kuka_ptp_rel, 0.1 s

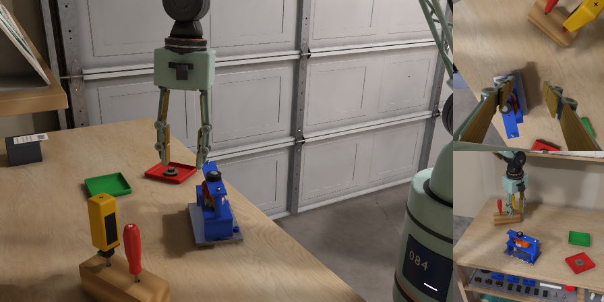R joints 32 24 116 7 37 -92, 604 -327 1101, 8 3 -100, 82 -58 5, 68. Torso joints 167. Camera 932 542 1482, -42 -83 -37, -89 45 0

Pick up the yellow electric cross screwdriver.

PTP_REL {A1 -0.15, A2 0.37, A3 -1.08, A4 3.74, A5 0.53, A6 0.54}
